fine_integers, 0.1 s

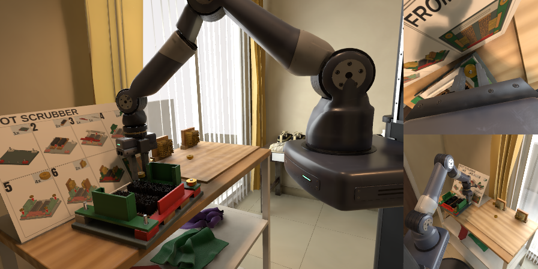R 581 -144 53, 0 -1 -100, -74 -67 1, 26. Base. Camera 417 587 314, -4 -98 -20, -100 5 -6
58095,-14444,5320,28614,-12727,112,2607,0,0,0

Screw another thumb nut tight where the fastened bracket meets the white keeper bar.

58085,-14446,5243,28382,-13222,94,0,2,11,-1
